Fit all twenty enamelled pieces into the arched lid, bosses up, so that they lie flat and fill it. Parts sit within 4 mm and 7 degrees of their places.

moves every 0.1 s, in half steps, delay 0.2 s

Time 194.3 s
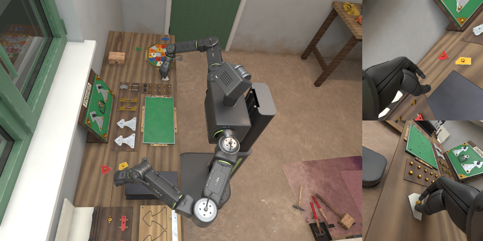C554 R503807569500600500457500410003t513527605i514549606m505537562r492534555l483533550e573732568 L460777359500600500599500487010t513476605i513444605m505464562r492466556l482467550e546730315

Rt501507497i501492496m500500499r500500499l500500498
R502498499t502508497i502491496m500500497r500500497
R502484499t501513496i502489496l500500498
R502466499500502500500t501513497m500500497l500500498
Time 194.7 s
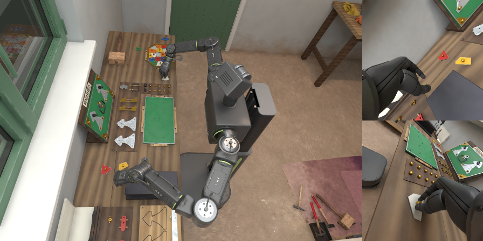C554 R503807569500600500456500410001t513528605i513547606m505537561r492534554l482533549e573732568 L460777359500600500599500487010t513476605i513444605m505464562r492466556l482467550e546730315

R502448508500516500500t501512497m500500497r500500498l500500498
R504438521500536500500
R504448542500568500500t501509498m500500497r500500498l500500498
R505466562500598500500t501507498i501491497
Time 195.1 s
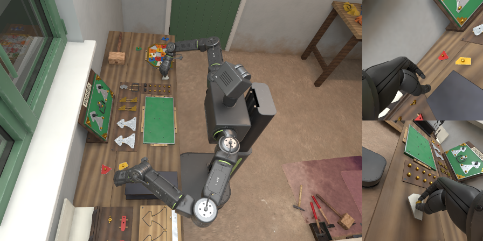C554 R503802569500600500453500412000t512529605i514548606m505537558r492534552l482533547e576731568 L460777359500600500599500487010t513476605i513444605m505464562r492466556l482467550e546730315

R506484579500624500500m500500499r499501499l500501499e571484490
R508492586500638500500e561472489
R508496591501644502500i501492498m500500501e545460489
R508496591501644502500t502510497i502491497
